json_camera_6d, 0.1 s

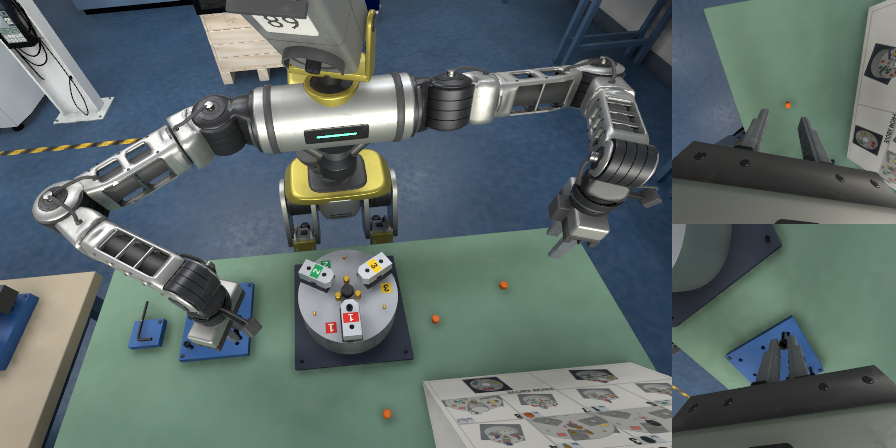R -203 215 679, 6 58 81, -24 80 -56, 12. L 424 34 657, 6 58 81, -28 79 -54, 42. Base. Camera 757, -6 -58 -81
{"right": {"position": [-0.203, 0.215, 0.679], "rotation": [0.969, 0.165, -0.184, -0.241, 0.795, -0.556], "gripper": 0.012}, "left": {"position": [0.424, 0.034, 0.657], "rotation": [0.958, 0.195, -0.210, -0.281, 0.790, -0.545], "gripper": 0.042}, "base": [0.000, 0.000, 0.000]}

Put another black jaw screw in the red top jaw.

{"right": {"position": [-0.177, 0.203, 0.660], "rotation": [0.995, -0.103, 0.007, 0.088, 0.805, -0.586], "gripper": 0.000}, "left": {"position": [0.424, 0.034, 0.657], "rotation": [0.957, 0.197, -0.211, -0.283, 0.789, -0.545], "gripper": 0.042}, "base": [0.000, 0.000, 0.000]}
